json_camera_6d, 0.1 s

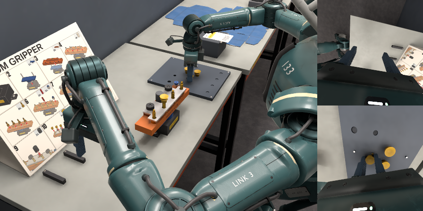R 120 -112 1287, 0 80 60, 13 -60 79, 24. L -134 113 730, -2 81 59, -88 -30 38, 76. Base. Camera 699, 0 -80 -60
{"right": {"position": [0.120, -0.112, 1.287], "rotation": [-0.991, -0.077, 0.106, 0.131, -0.598, 0.791], "gripper": 0.024}, "left": {"position": [-0.134, 0.113, 0.730], "rotation": [-0.482, 0.512, -0.711, -0.876, -0.298, 0.379], "gripper": 0.076}, "base": [0.000, 0.000, 0.000]}

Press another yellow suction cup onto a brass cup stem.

{"right": {"position": [0.120, -0.115, 1.285], "rotation": [-0.991, -0.077, 0.105, 0.130, -0.597, 0.791], "gripper": 0.000}, "left": {"position": [-0.134, 0.113, 0.730], "rotation": [-0.482, 0.512, -0.711, -0.876, -0.298, 0.379], "gripper": 0.076}, "base": [0.000, 0.000, 0.000]}
